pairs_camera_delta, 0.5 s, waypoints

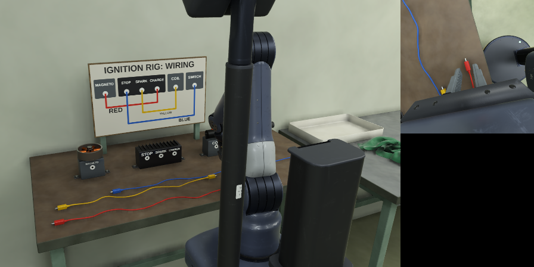R 135 141 1351, 29 83 48, 39 35 -85, 28. Base. Camera 688, 2 -93 -37

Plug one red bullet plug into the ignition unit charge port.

position x=-3 y=+41 z=+19 rotation rx=+0.0 ry=-0.1 rz=+0.0 | base forward=+0 left=+0 turn_left=+0.0
